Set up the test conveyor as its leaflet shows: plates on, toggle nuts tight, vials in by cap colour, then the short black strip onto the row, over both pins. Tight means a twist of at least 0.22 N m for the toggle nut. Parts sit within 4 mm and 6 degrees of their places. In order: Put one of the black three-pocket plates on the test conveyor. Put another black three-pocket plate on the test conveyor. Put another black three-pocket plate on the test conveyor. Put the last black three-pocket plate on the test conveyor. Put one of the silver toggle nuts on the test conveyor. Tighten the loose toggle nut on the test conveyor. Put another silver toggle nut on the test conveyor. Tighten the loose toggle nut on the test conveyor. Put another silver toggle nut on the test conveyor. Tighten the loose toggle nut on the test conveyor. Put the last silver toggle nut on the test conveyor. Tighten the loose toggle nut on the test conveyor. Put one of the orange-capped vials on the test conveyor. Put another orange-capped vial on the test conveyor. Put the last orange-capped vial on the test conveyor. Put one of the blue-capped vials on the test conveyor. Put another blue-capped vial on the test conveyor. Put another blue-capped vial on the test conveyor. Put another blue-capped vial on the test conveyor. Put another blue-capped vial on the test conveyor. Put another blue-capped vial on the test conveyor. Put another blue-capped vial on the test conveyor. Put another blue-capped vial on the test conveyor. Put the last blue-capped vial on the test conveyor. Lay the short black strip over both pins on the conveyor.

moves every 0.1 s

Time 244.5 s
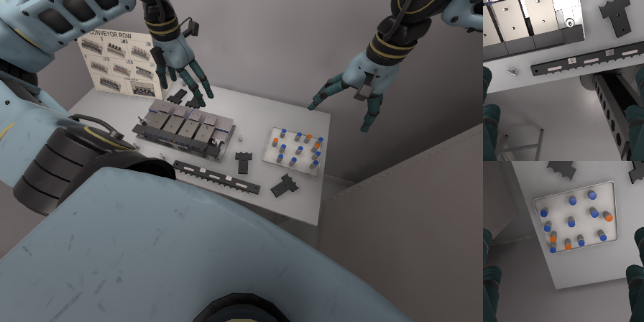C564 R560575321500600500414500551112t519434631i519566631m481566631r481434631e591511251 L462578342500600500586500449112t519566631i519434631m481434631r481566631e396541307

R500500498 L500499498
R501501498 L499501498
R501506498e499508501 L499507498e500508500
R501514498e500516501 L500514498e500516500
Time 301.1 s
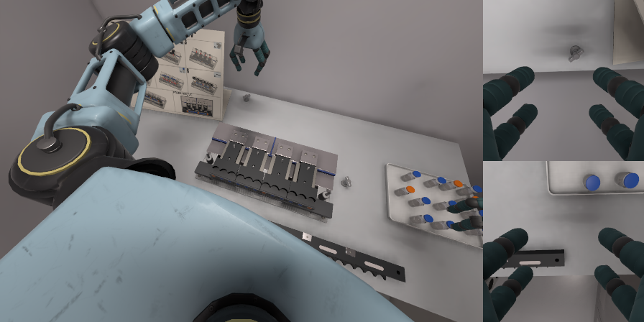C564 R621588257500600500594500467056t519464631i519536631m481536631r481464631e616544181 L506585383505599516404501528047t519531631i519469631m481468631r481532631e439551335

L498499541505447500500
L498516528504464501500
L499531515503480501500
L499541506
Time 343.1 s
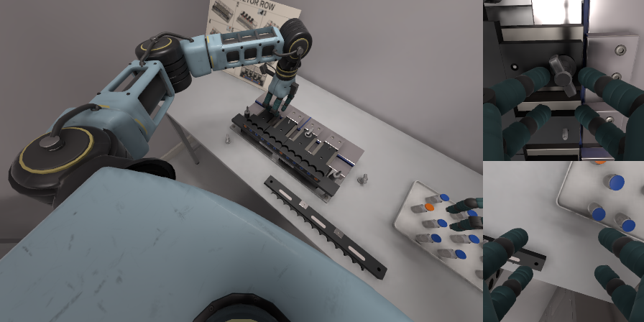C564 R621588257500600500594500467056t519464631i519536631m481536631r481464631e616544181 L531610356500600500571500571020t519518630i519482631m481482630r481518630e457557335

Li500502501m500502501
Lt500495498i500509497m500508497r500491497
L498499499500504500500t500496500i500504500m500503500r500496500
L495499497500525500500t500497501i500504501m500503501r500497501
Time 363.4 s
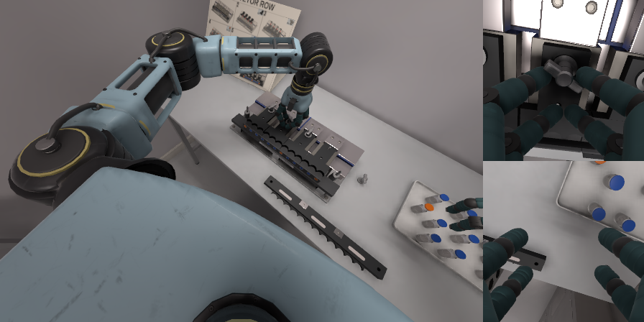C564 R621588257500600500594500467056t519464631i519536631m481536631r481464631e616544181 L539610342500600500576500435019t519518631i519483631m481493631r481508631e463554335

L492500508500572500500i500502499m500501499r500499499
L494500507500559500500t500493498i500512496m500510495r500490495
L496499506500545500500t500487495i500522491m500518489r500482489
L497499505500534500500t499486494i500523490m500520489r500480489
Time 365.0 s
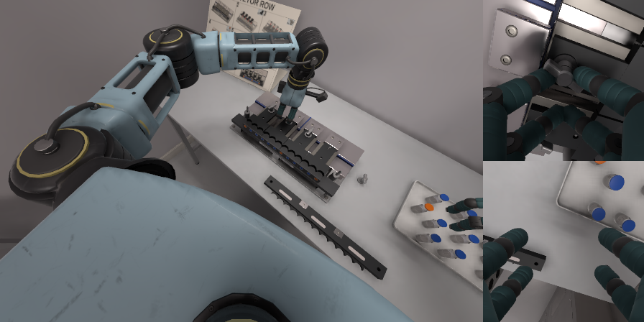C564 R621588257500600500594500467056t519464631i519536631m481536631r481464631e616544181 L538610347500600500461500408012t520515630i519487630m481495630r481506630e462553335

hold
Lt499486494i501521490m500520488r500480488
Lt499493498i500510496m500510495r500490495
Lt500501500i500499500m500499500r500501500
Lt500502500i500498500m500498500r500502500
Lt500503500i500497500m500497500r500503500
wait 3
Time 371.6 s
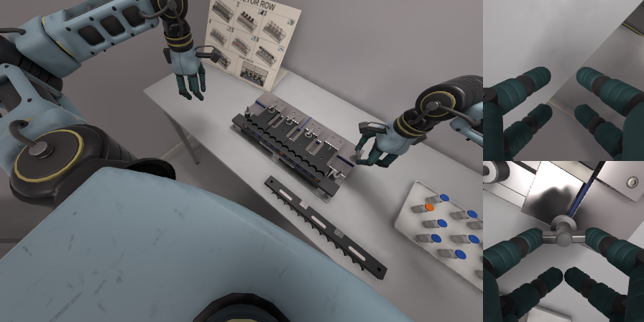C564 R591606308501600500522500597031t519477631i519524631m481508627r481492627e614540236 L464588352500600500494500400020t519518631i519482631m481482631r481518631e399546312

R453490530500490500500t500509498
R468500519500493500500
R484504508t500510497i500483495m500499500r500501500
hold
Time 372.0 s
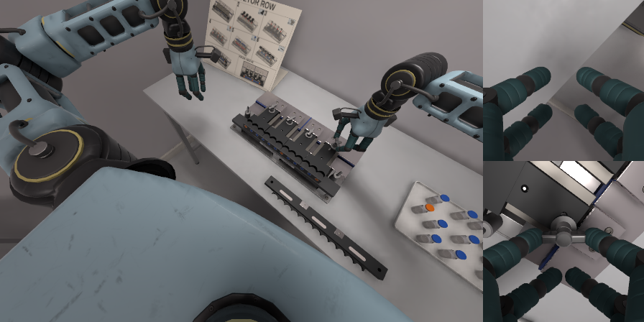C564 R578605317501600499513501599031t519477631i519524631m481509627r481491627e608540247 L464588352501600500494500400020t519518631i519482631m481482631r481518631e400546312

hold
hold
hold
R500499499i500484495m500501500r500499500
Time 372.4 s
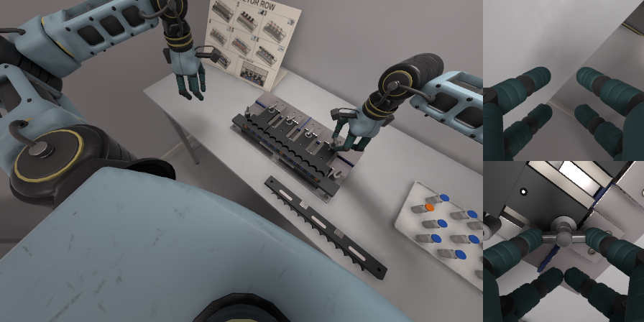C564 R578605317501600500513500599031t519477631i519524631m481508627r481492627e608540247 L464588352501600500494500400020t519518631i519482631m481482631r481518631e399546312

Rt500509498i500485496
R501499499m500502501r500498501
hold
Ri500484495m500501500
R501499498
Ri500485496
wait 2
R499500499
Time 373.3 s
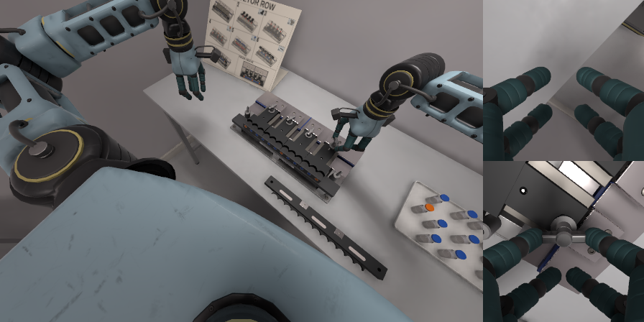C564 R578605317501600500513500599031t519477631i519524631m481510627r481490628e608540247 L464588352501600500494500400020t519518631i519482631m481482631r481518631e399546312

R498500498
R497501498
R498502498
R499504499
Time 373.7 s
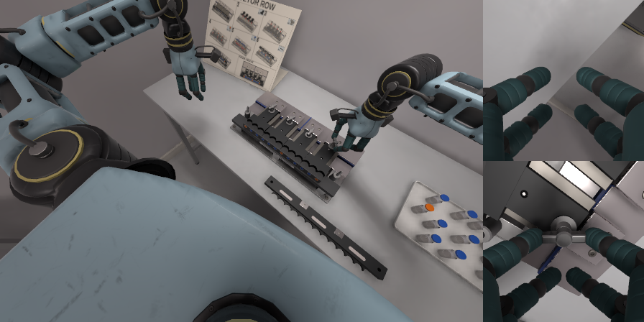C564 R577605317501600500513500599031t519477631i519524631m481510627r481490628e608540247 L464588352501600500494500400020t519518631i519482631m481482631r481518631e399546312

R500505499
R500505499
R500505498
R500506498
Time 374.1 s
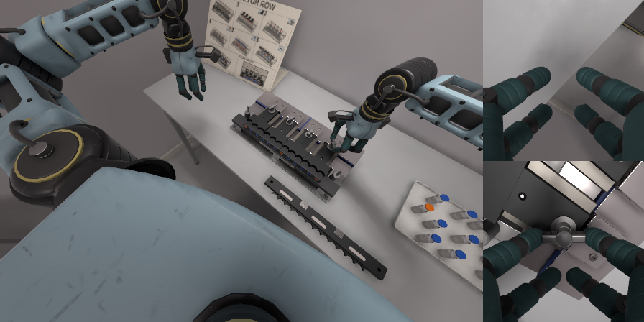C564 R577607317501600500513500599031t519477631i519524631m481510627r481490628e608541248 L464588352501600500494500400020t519518631i519482631m481482631r481518631e399546312

R501506499
R501504499
hold
hold
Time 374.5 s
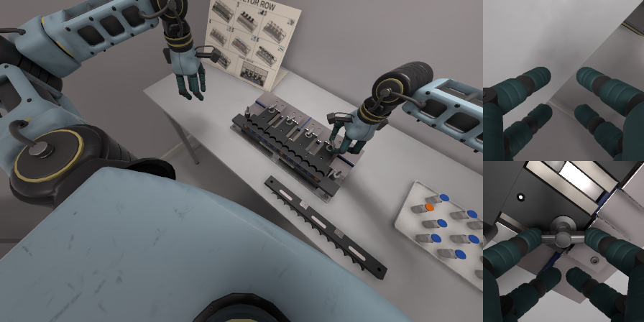C564 R577609317501600500513500599031t519476631i519523631m481510627r481490628e608542248 L464588352501600500494500400020t519518631i519482631m481482631r481518631e399546312

R500501498500504500500e499497501
R499501495500524500500
R497501492500548500500
R495501490501565500500
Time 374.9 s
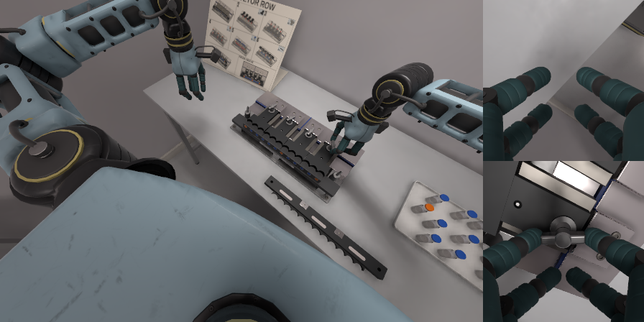C564 R577609316501600500536500593031t518476631i519523631m481510627r481490628e608540247 L464588352501600500494500400020t519518631i519482631m481482631r481518631e400546312

R494501491500568500500
R495500493500550500500
R497501496t500507498i500490497
R499501498t500502499i500497499
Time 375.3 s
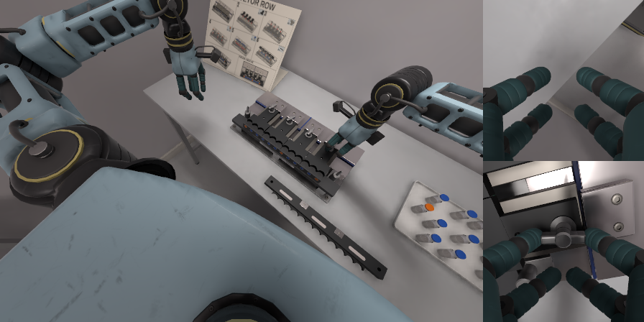C564 R575609314500600500584500555031t518476631i519524631m481510627r481490628e609540246 L464588352501600500494500400020t519518631i519482631m481482631r481518631e400546312

Rt500499500i500501500m500501500r500499500
Rt500497500i500503500m500503500r500497500
Rt500495500i500505500m500506500r500494500
Rt500494500i500506500m500513503r500486502
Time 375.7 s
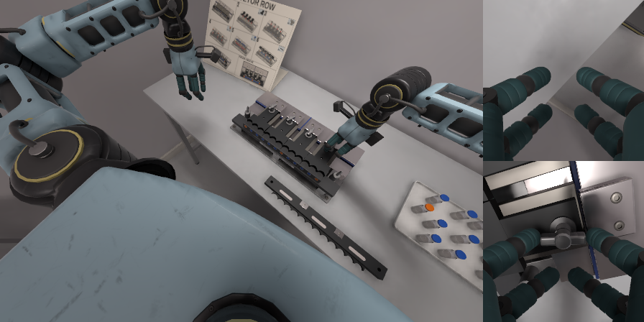C564 R575609314500600499585500553038t518473631i519527631m481512627r481488628e609540246 L464588352501600500494500400020t519518631i519482631m481482631r481518631e399546312

Rt500497500i500502500m500514503r500486503
Rt500501500m500511503r500489502
R500499497499500500500m500507502r500493502
R499497488493500496500t500501500m500504501r500496501
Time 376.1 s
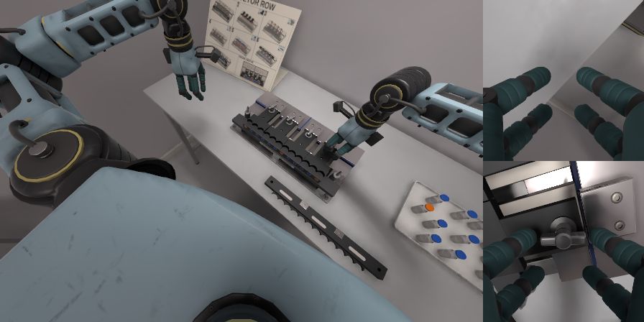C564 R575609313501600499585500553042t518471631i519529631m481526631r481474631e608540246 L464588352501600500494500400020t519518631i519482631m481482631r481518631e399546312

R497495478487500492500e490489511
R490494475482500488500e482488520
R482495479480500487500m500501500
R475496490479500487500
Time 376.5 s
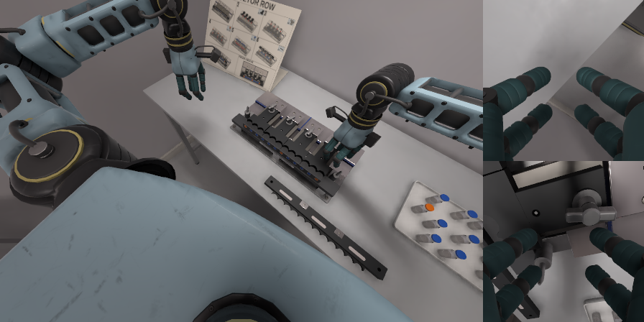C564 R572608306512598481585500553042t518471631i519529631m481528631r481472631e604537252 L464588352500600500494500400020t519518631i519482631m481482631r481518631e399546312

R473497499481500488500
R475498509487500492500
R481499515
R491499521498500499500
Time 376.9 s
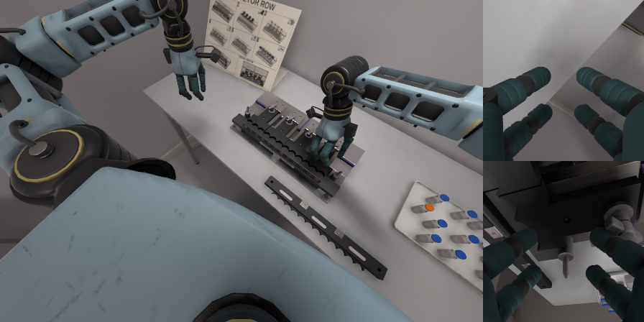C564 R565607308522591464585500553041t518471631i519529631m481528631r481472631e591538263 L464588352500600500494500400020t519518631i519482631m481482631r481518631e400546312

R501500523
R512501520i500501500
R520501513
R524500502i500504500
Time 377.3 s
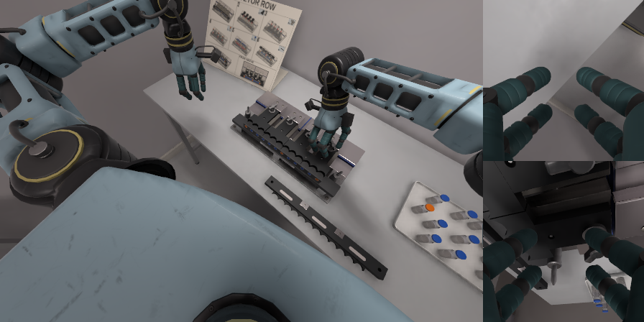C564 R567607315522590463585501553037t518471631i519525631m481528631r481472631e586540266 L464588352501600500494500400020t519518631i519482631m481482631r481518631e400546312

R525500492
R519500482i500507501
R511499476i500508501
R499499474
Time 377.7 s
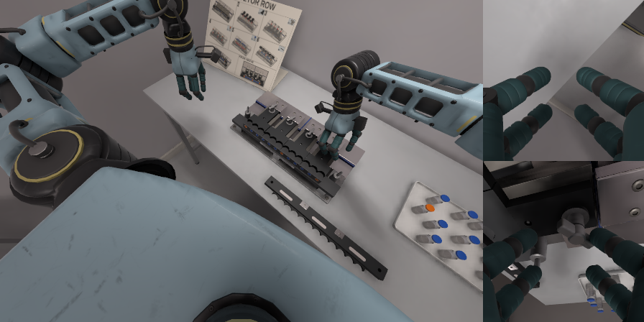C564 R573607311522591464585500553043t518471631i519530631m481528631r481472631e592539262 L464588352501600500494500400020t519518631i519482631m481482631r481518631e400546312

R489499476
R480500484
R476500493i500496500
R477500505i500493500
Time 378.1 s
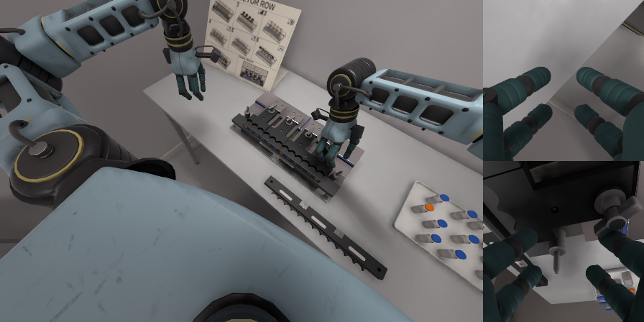C564 R568607305523591464585500553049t518471631i519536631m481528631r481472631e594538261 L464588352501600500494500400020t519518631i519482631m481482631r481518631e399546312

R481500514i500491500
R489500522i500493500
R499501525i500494500
R511501521
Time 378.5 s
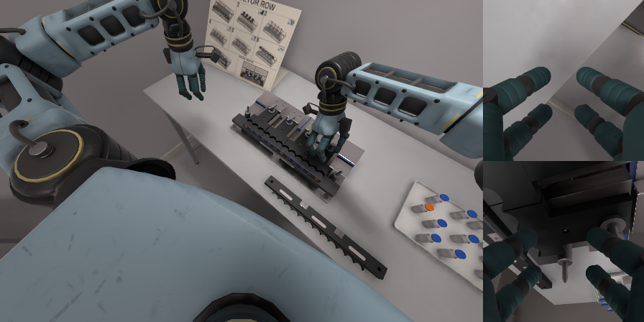C564 R564607312522590464585500553038t518471631i519525631m481528631r481472631e587540266 L464588352501600500494500400020t519518631i519482631m481482631r481518631e400546312

R520500513i500501500
R526500502i500505500
R527500492i500508501
R521500482i500509501
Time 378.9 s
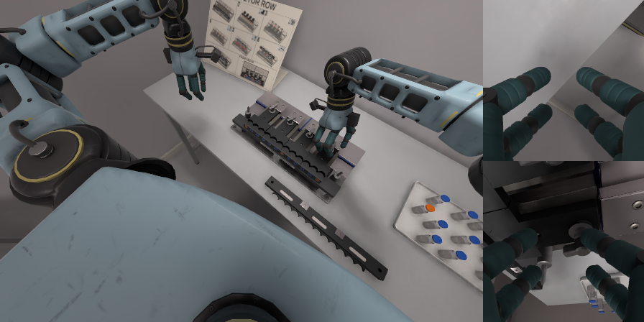C564 R571607314522591464585501553034t518471631i519522630m481528631r481472631e588540265 L464588352501600500494500400020t519518631i519482631m481482631r481518631e400546312

R513500476i500510501
R501500474i500507501e516492487
R490499476
R481499483
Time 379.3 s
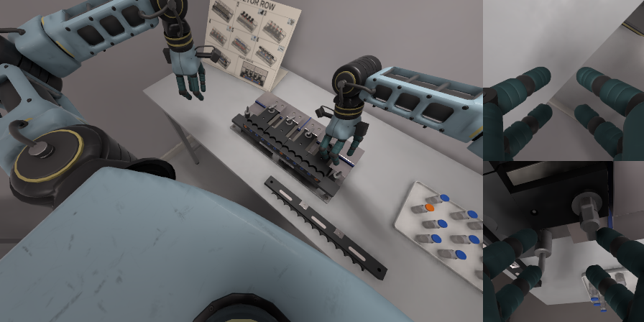C564 R572607307523591465585500553047t518471631i519535632m481528631r481472631e594538261 L464588352501600500494500400020t519518631i519482631m481482631r481518631e399546312

R476499492i500496500
R477500504i500494500
R480500513i500492499
R488500522i500492499
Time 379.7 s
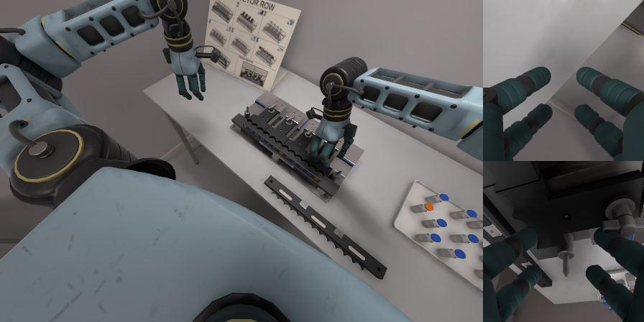C564 R565607307523591464585500553044t518471631i519532632m481528631r481472631e591538264 L464588352500600500494500400020t519518631i519482631m481482631r481518631e399546313

R498501525i500494499
R510501522
R519500514
R525500503i500504501
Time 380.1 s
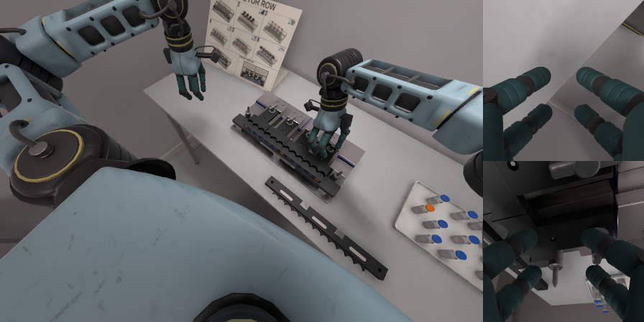C564 R566607315522590464585501553034t518471631i519521630m481528631r481472631e586540266 L464589352501600500494500400020t519518631i519482631m481482631r481518631e400546312

R526500493502500501500i500507501
R522502482510500505500i500508502
R516503477518498511500i500509502
R513504487525488518500i500507501
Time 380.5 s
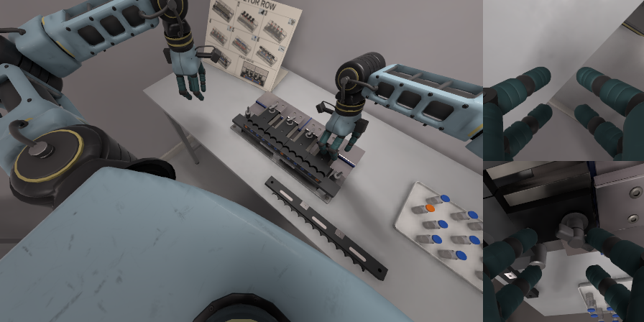C564 R573608311518595473584500554041t518471631i519528631m481528631r481472631e597538258 L464589352501600500494500400020t519518631i519482631m481482631r481518631e400546311

R513505502527478522500
R510504509521480517500
Ri500498500
R501500503
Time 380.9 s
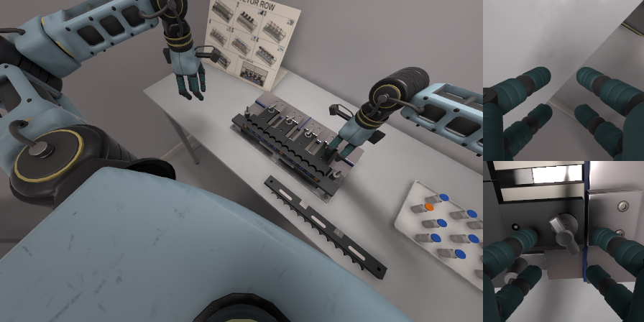C564 R576610314501600499571500570044t518471631i519531631m481528631r481472631e608540247 L464588352501600500494500400020t519518631i519482631m481482631r481518631e399546312

Ri500497500
hold
hold
hold
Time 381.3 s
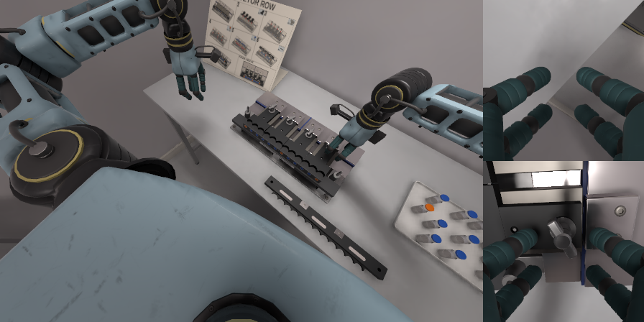C564 R576610314500600500571500571041t518471631i519529631m481528631r481472631e609540246 L464588352501600500494500400020t519518631i519482631m481482631r481518631e400546312

R501500498
hold
hold
R500500498t500512500i500488500m500488500r500511500
Rt500505499i500493499m500494499r500507499
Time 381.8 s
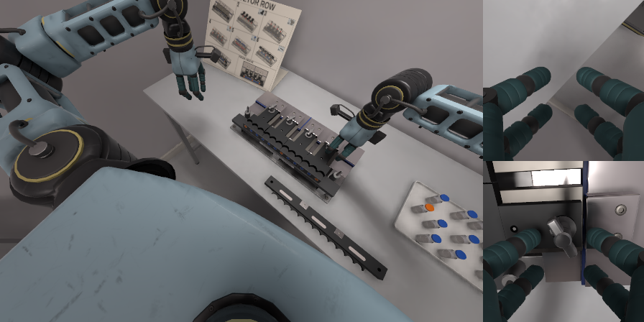C564 R576610314500600500571500570030t518477631i519524632m481523631r481477631e609541246 L464588352501600500494500400020t519518631i519482631m481482631r481518631e399546312

Rt500504500i500496500m500497500r500504500
Rt500505500i500495500m500495500r500505500
Rt500504500i500495500m500496500
Rt500504500m500495500
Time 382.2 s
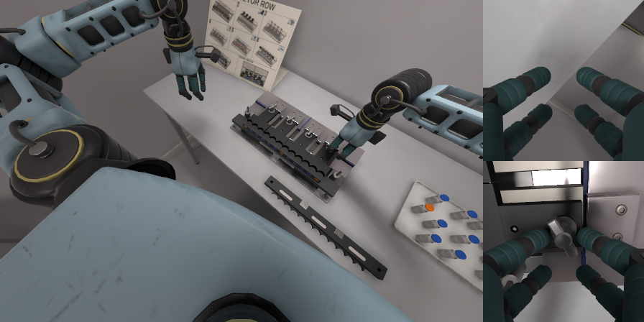C564 R576610314500600500571500570020t518482631i519518631m481519631r481482631e609541246 L464588352501600500494500400020t519518631i519482631m481482631r481518631e399546312

Rt500506498i500491497m500491497r500509497
Rt500501500i500499500m500499500r500501500
R499499497500513500500t500504499i500493498m500494498r500508498
R495499495500537500500t500509497i500486494m500487495r500514494e499494500
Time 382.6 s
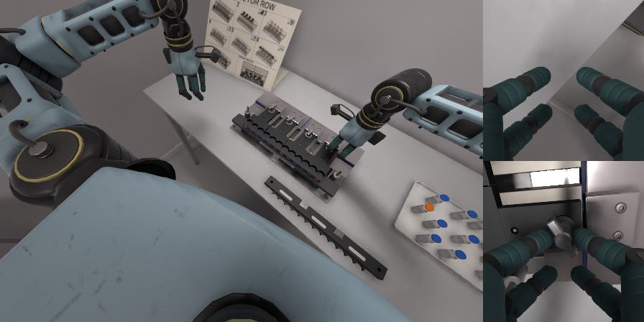C564 R576610314500600500577500564011t518486630i519513630m481513629r481488630e609540246 L464588352501600500494500400020t519518631i519482631m481482631r481518631e399546312

R492499494500558500500t500515493i500477488m500478489r500523488
R489499495500569500500i500478489m500482491r500518490
R488499497500573500500t500514494i500477489m500485493
R488498500500574500500
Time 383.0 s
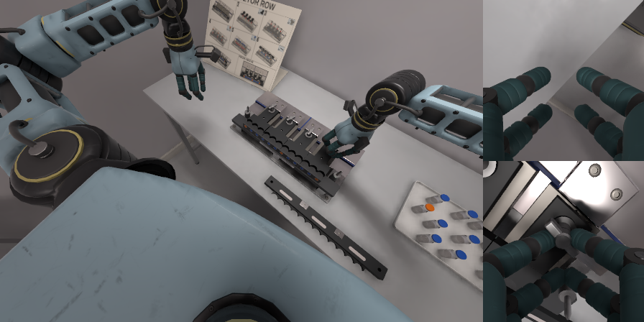C564 R572610313500600500599500489008t518488629i519512630m481506627r481495627e608538247 L464588352501600500494500400020t519518631i519482631m481482631r481518631e399546312

R489498502500574500500
R490499505501574500500e493495508
R492499507501575500500e491493510
R494499509501575500500
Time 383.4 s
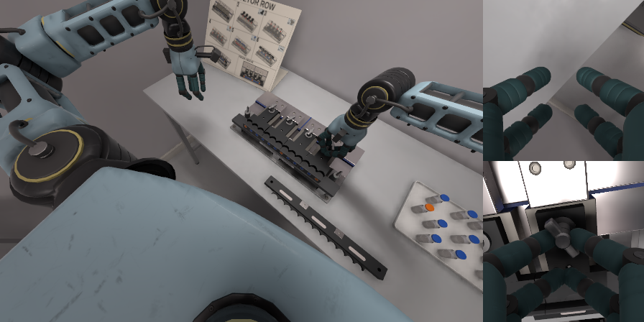C564 R569610315500600500553500415008t518487630i519512630m481506627r481495627e606537249 L464588352501600500494500400020t519518631i519482631m481482631r481518631e399546312

R496499510500575500500
R499499511500574500500
R501499509500566500500
R502499507501552500500
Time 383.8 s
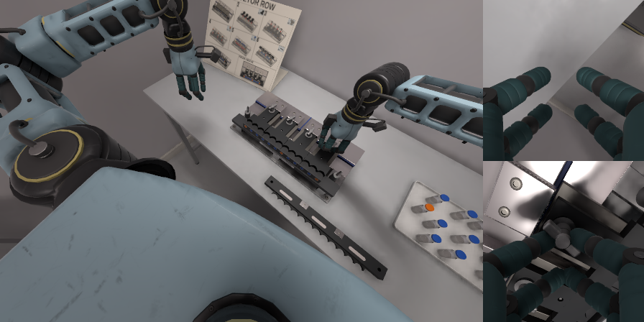C564 R568610319500600499472499404008t517487630i519512630m481506627r481495627e603536252 L464588352501600500494500400020t519518631i519482631m481482631r481518631e400546312

R502499505501539500500t501511495i500481490m500489494r500511494
R502499503501532500500t502513495i500478489m500487493r500514494
R503499503500529500500t502514494i499477488m500486492r500515492
R503499503500529500500i499477488
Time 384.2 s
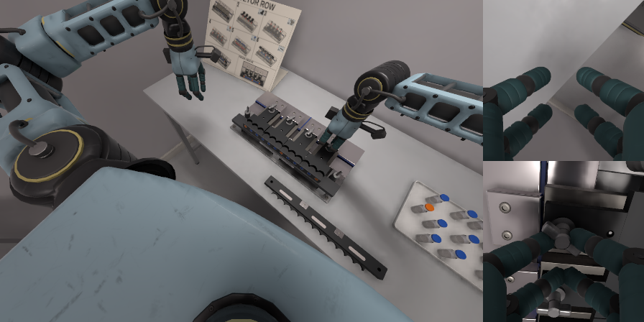C564 R569610320500600500438500422009t517487630i519512630m481506627r481495627e602536253 L464588352501600500494500400020t519518631i519482631m481482631r481518631e399546312

R503499502500526500500i499477488
R503499502500520500500
R500500499500500500500
Ri499477488
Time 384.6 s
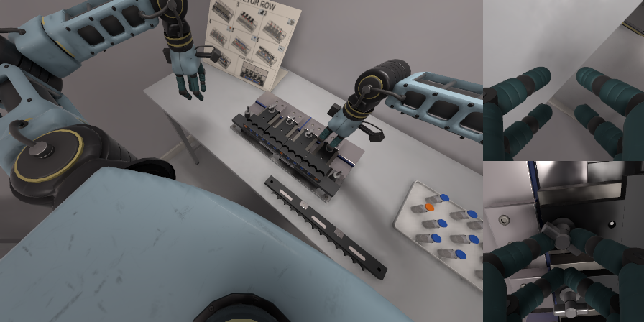C564 R570610321500600500427500432009t517487630i519512630m481506627r481495627e602536254 L464588352501600500494500400020t519518631i519482631m481482631r481518631e400546312

Ri499477488
Ri498477488
Ri498477488
Rt501513494i498478488r500514492
Rt501506498i499489496m500493497r500507497
Rt500499500i500501500m500501500r500499500
Rt500498500i500503500m500502500r500498500
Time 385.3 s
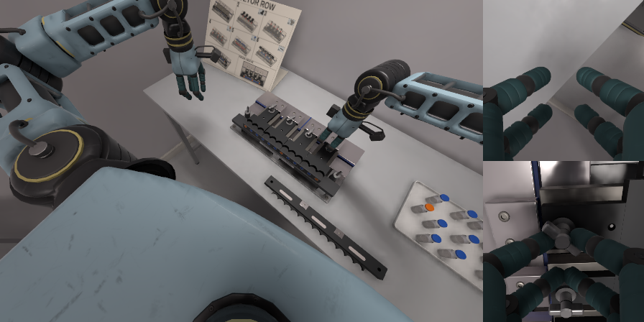C564 R569610321500600500429500429011t517486630i519513631m481507628r481494628e602536254 L464588352501600500494500400020t519518631i519482631m481482631r481518631e400546312

Rt500497500i500503500m500503500r500497500
hold
Rm500501500
R501489498
R502474498
